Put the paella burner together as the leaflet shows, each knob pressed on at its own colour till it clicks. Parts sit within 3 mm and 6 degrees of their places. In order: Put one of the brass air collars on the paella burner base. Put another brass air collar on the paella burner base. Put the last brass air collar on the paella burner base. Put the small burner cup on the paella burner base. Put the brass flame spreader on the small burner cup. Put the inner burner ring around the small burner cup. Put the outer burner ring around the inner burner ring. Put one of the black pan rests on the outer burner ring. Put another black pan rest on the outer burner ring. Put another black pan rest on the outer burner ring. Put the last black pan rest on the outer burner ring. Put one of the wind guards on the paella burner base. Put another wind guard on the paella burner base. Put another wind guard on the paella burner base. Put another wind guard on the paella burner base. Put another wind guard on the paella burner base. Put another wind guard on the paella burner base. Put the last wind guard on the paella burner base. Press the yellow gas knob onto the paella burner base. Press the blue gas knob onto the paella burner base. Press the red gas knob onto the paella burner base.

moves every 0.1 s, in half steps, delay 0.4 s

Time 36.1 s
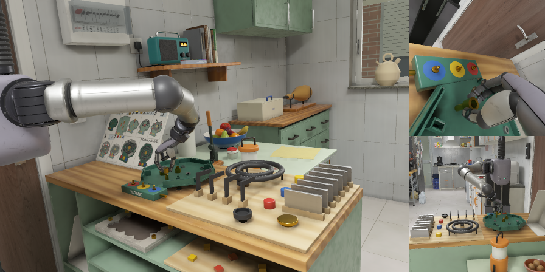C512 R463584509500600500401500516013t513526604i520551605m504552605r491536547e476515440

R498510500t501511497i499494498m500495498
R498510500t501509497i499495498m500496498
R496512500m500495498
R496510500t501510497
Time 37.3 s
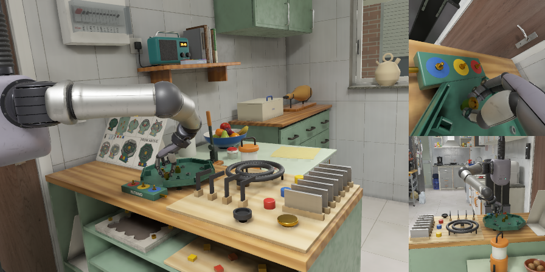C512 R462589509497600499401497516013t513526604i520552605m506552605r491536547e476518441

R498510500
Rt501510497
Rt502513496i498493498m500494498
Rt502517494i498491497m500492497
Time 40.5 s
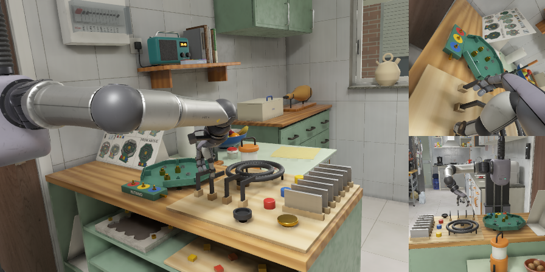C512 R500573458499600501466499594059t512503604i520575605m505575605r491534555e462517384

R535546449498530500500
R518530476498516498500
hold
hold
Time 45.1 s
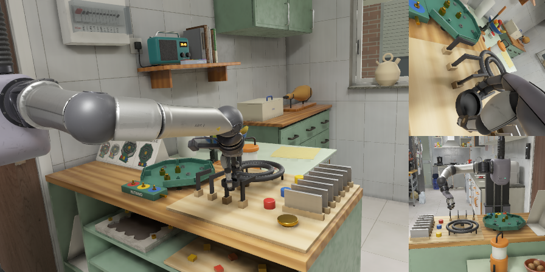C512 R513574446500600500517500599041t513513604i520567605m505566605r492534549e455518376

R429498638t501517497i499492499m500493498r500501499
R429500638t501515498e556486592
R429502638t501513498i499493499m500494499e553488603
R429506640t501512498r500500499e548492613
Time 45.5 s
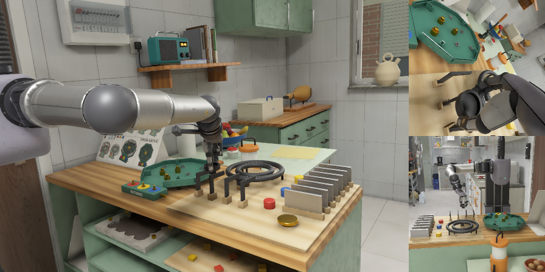C512 R501570469500600500517500599042t513512605i520567606m505566605r491535549e462516383

R427508642i500494499m500495499
R427514642t501511498
R429520638
R432528630
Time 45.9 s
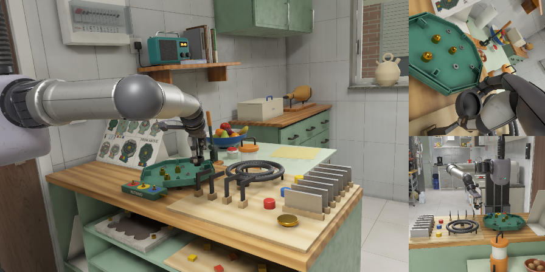C512 R490571492500600500517500599041t513513605i520567605m505566605r491536548e471513398

R444536607t501513498i499493499m500494499e502516613
R461542573t501514498
R478538538502500500500
hold
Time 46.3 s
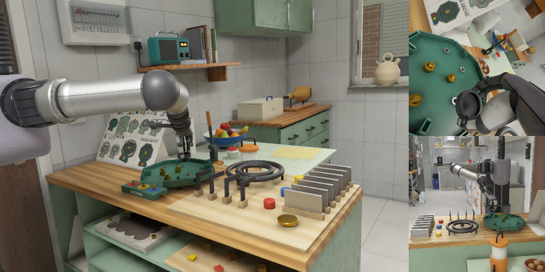C512 R478573516500600500517500599041t513513604i520567605m505566605r491536547e477512421

R496508504
hold
hold
hold
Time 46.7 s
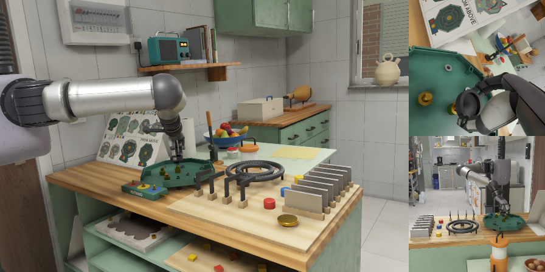C512 R470580531500600500517500599041t513513604i520567605m505566605r491536547e476514436

hold
R498498498
hold
R498498498
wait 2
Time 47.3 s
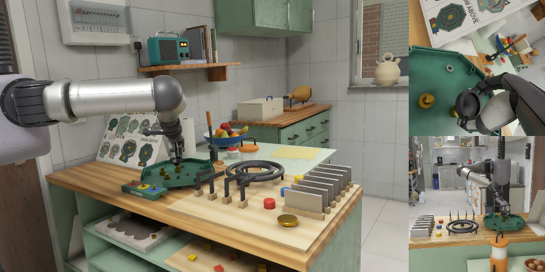C512 R470581531500600501517500599041t513513604i520567605m505566605r491536547e476515437

R498498500498500498500
R500500500498500496500
R500502500499500494500
R498504500
R498506500
R496508500
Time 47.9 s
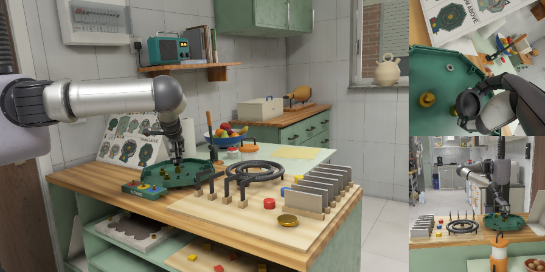C512 R470581531500600500517500599041t513513604i520567605m505566605r491536547e476515437

R498508500
R496508500
R498508500
R498508500
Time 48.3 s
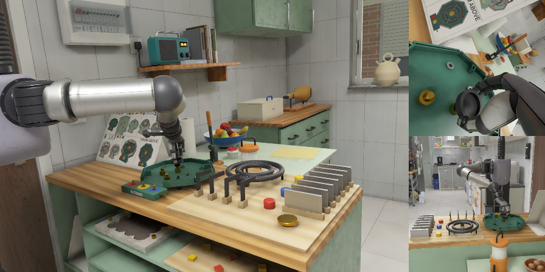C512 R470582531503600500517500599041t513513604i520567605m505566605r491536547e476515437

R498506500
hold
hold
Rt500510499i499495500m501496499
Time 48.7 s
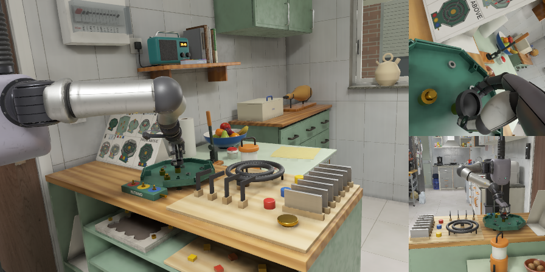C512 R470584531503600500517500599041t513513604i520567605m505566605r491536547e476516438

R496498500t500503500i500498500m500499500
Rt500499500i500501500m500501500
R498496500t500498500i500502500m500502500
R498490500t500497500i500503500m500503500
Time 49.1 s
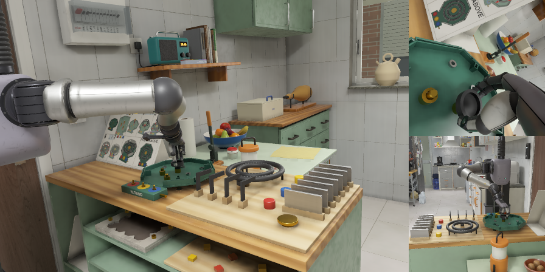C512 R470585531503600500517500599041t512513604i520567605m505566605r491536547e476516438

R498484500t500496500i500504500m500504500
R503472494500502500500t500492500i500507500m500507500r500499504
R509462485500506500500r500498505
R528460456500518500500r500498506
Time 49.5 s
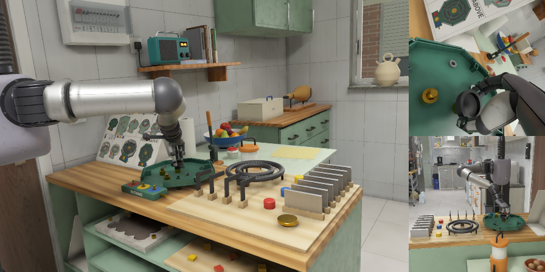C512 R470584531503600500517500599045t512511604i520569605m505568605r491536547e476516438

R549464426500530500500t501499500r500499504
R568472400500542500500r500500503e501498400
R579478385500550500500r500500502
R584484377500552502500
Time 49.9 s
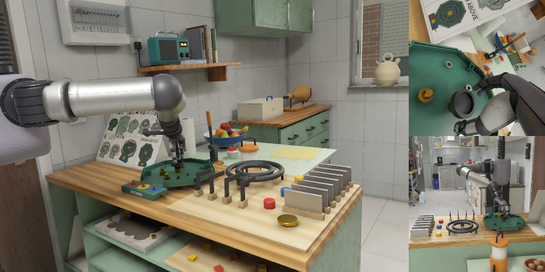C512 R471580529502600500519500598059t512504605i520575605m505575605r492534551e477514436

R584488375500554500500r500500501
R584492373500554500500
R586494373498554500500
R586496373498552502500
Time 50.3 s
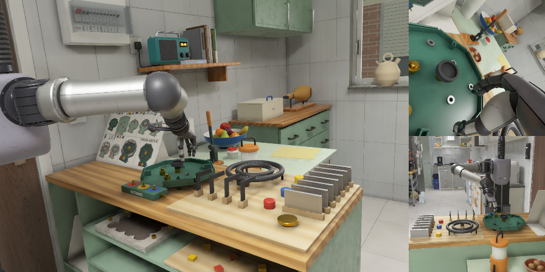C512 R483575513502600500542500591060t513503605i520576605m505575605r492534555e477513421

R586496373500552502500
R586498373500554500500
R586500373500554500500
R586500373500554500500
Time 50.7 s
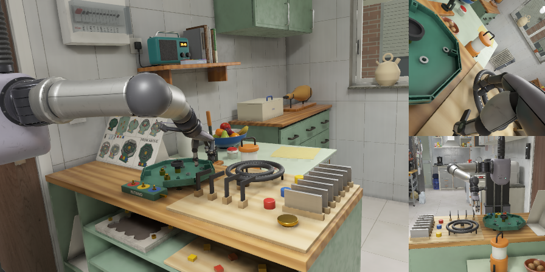C512 R498574491501600499568500573060t513503605i520576605m505575605r492534555e473513403

R586502375500554500500
R586508375500554500500
R586512375498552500500
R586518375500552500500
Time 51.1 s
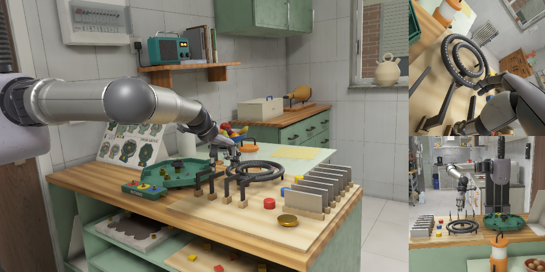C512 R513574470500600499587500549060t513503605i520576605m505575605r492534555e467514391

R586524375500552498500
R581534381500550498500
R572544392498546498500
R556548419498534498500
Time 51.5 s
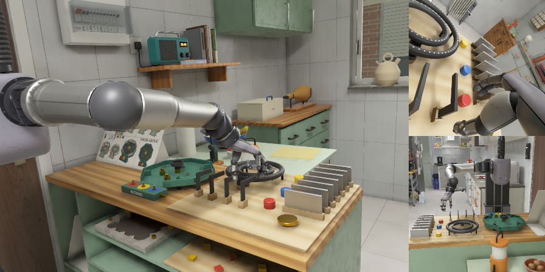C512 R528576449499600499598501520060t513503605i520576605m505575605r492534555e462515384

R537546445498524498500
R519532472
hold
R500504498500502500500
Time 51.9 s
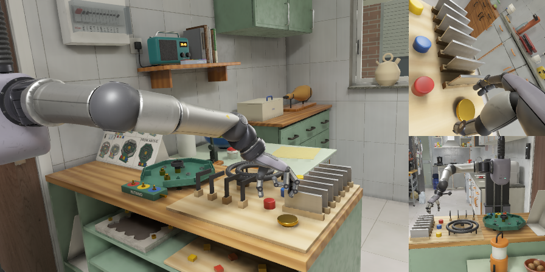C512 R542582429499600500600501492060t513503605i520576605m505575605r492534555e462516384

hold
R498498502
hold
hold
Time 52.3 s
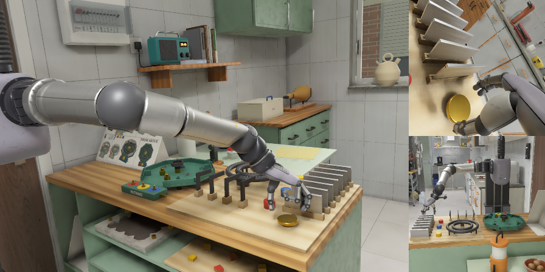C512 R546587424500600500599500484060t513503605i520576605m505575605r492534555e464516387

hold
R498498504
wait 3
R498506500
R498516500
R498526500
R498532500e507510511
R498532500
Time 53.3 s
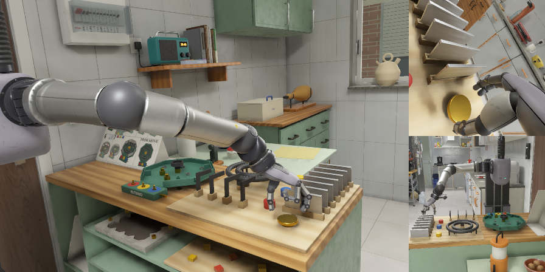C512 R546587424500600500599500484060t513503605i520576605m505575605r492534555e464516387

R498528502
R498516502
hold
R498502500
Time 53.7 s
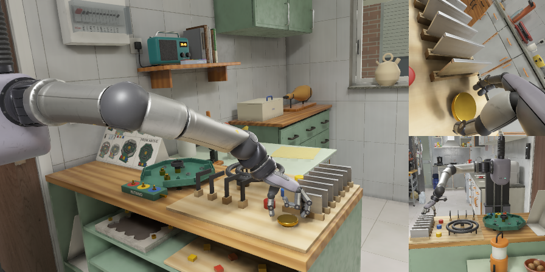C512 R546592424500600500599500484060t513503605i520576605m505575605r492534555e465516389

hold
hold
hold
Rt500505500i500495500m500495500
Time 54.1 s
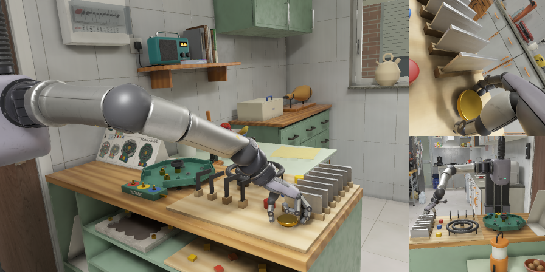C512 R546595424500600500599500484060t513503605i520576605m505575605r492534555e466517390

hold
Ri500495500m500495500
Rt500504500i500495500m500495500
Rt500504500i500495500m500495500
Rt500504500
Rt500511499i499495500m500495499
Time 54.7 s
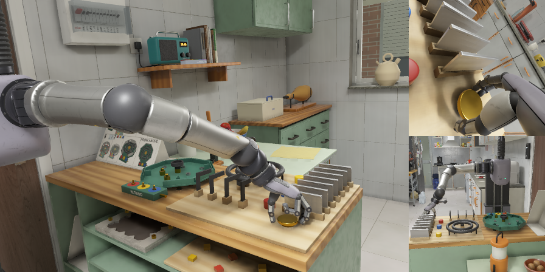C512 R546595424500600500599500484053t513506605i520572605m505572605r492534555e466517390

Rt502527494i499488498m500488496r500500498
Rt503540487i498480496m500481494
Rt503535489i498482497m500483495r500500497
R498488502t502531491i498483497m500484496
R496470504500498500500t502524495i499487498m500487497r500500498
R486444517500494500500t501517497i499490499m500490498r500500498
R472420538500484500500t500512498i499492499m500492499r500500498
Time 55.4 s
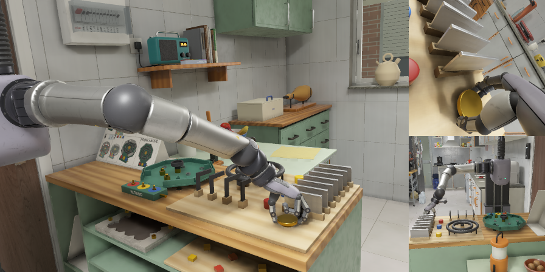C512 R546595424500600500599500484043t513512604i520567605m505567605r492534554e466517390

R454410564500474500500t500509499i499494499m500494499r500500498
R440414587500464498500t500507499i499495499m500495499r500500498
R428428602500458500500t500506500i499497500m500496500r500501498
R421444611500454500500t501508499i499496500m500496499r500501499
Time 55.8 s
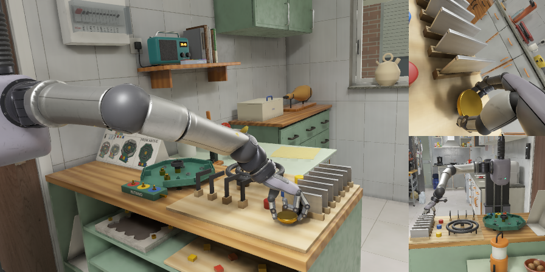C512 R545592425500600500599500485043t513512605i521567605m505567605r492534551e465517388

R417456617500452500500t501513499i499494500m500494499
R415466619500450500500t501519497i499491499m500491498r500501499
R413474620500450500500
R412482622500448500500
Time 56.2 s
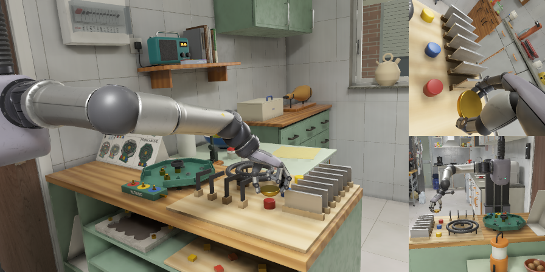C512 R536578437500600500600500503045t513510604i520567605m505567605r492534549e461517383

R412490622500448500500t501516498i499492499m500492498
R412494622500448502500t501515498i499493499m500493498
R412496622500450502500t501514498
R412498622500450500500t501513498i500494499r500501499
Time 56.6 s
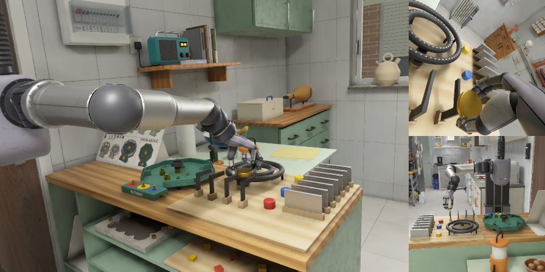C512 R523572457501600500595500531044t513511604i520567605m505567605r492536548e462516385

R412498622500450500500t501513499m500494499
R413500620500448500500e535498576
R413500620502448500500t501514498i499493499e530504583
R413504620502448500500
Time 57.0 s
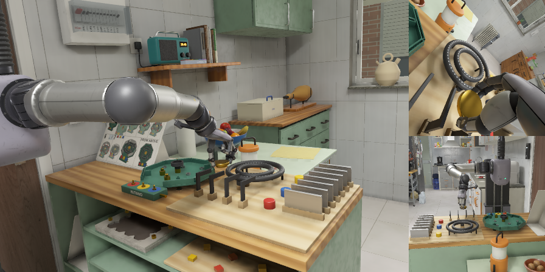C512 R508571477500600499582500558044t513511604i520567605m505567605r492536548e468514392

R412506622502450500500
R412508622500450500500
R415514617500452500500
R420518609500454500500e504504605
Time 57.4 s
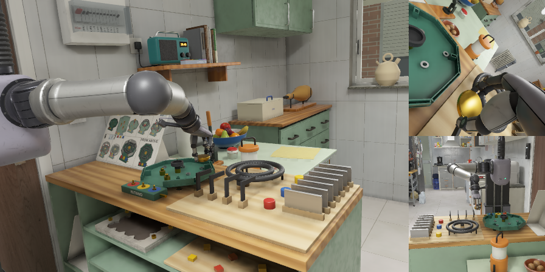C512 R493571498501600499561500579044t513510605i520567605m505567605r491537547e474512405

R433524590502462500500e500516586
R454530562502474500500e496520562
R473528534502484500500
R487518513
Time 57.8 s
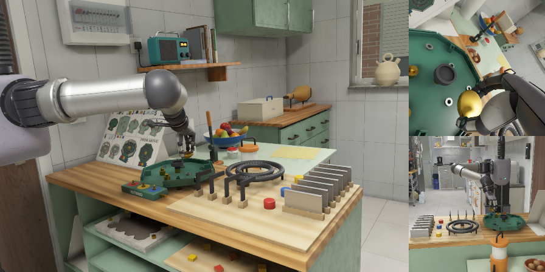C512 R479573518501600499535500594044t513511604i520567605m505567605r491537547e477511423

hold
R496500500500500500500
hold
hold
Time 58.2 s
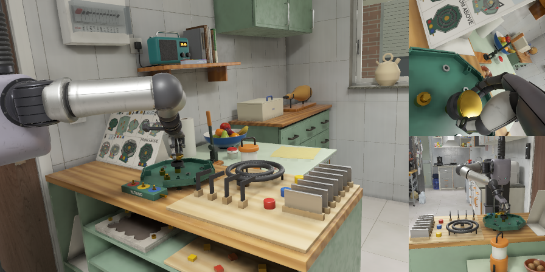C512 R470578530501600500518500598044t513511604i520567605m505567605r491537547e477514436

hold
hold
hold
hold
R498496498
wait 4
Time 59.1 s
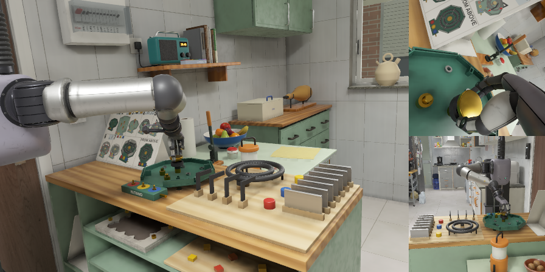C512 R470579531500600500516500599044t513511604i520567605m505567605r491537547e476514436

R496500502
R496500504498500498500
R496504502
R496506502
R498510500
R498510500
